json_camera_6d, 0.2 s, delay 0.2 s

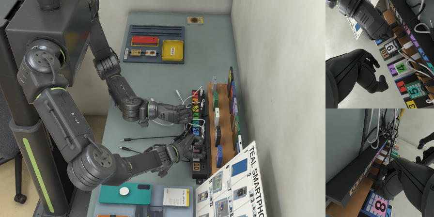R 149 147 1330, 94 27 21, 5 -71 70, 0, tips 14 31 90, 16 44 92, 6 37 60, -8 34 54, -18 33 48. L 93 10 1359, 84 -27 46, -53 -47 71, 13, tips 14 -22 90, 14 -57 91, 5 -36 62, -8 -34 56, -18 -33 50. Base. Camera 1109, 0 -71 -71
{"right": {"position": [0.149, 0.147, 1.330], "rotation": [-0.344, 0.647, 0.681, 0.049, -0.711, 0.701], "gripper": 0.000, "thumb": [0.014, 0.031, 0.090], "index": [0.016, 0.044, 0.092], "middle": [0.006, 0.037, 0.060], "ring": [-0.008, 0.034, 0.054], "little": [-0.018, 0.033, 0.048]}, "left": {"position": [0.093, 0.010, 1.359], "rotation": [-0.029, 0.844, 0.536, -0.534, -0.466, 0.705], "gripper": 0.013, "thumb": [0.014, -0.022, 0.090], "index": [0.014, -0.057, 0.091], "middle": [0.005, -0.036, 0.062], "ring": [-0.008, -0.034, 0.056], "little": [-0.018, -0.033, 0.050]}, "base": [0.000, 0.000, 0.000]}

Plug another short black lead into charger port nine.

{"right": {"position": [0.148, 0.156, 1.334], "rotation": [-0.345, 0.648, 0.679, 0.049, -0.710, 0.702], "gripper": 0.000, "thumb": [0.015, 0.039, 0.087], "index": [0.018, 0.036, 0.087], "middle": [0.006, 0.037, 0.059], "ring": [-0.008, 0.035, 0.053], "little": [-0.018, 0.033, 0.048]}, "left": {"position": [0.094, 0.011, 1.359], "rotation": [-0.029, 0.844, 0.536, -0.534, -0.466, 0.705], "gripper": 0.013, "thumb": [0.014, -0.021, 0.090], "index": [0.015, -0.058, 0.091], "middle": [0.005, -0.037, 0.062], "ring": [-0.009, -0.034, 0.056], "little": [-0.017, -0.033, 0.050]}, "base": [0.000, 0.000, 0.000]}
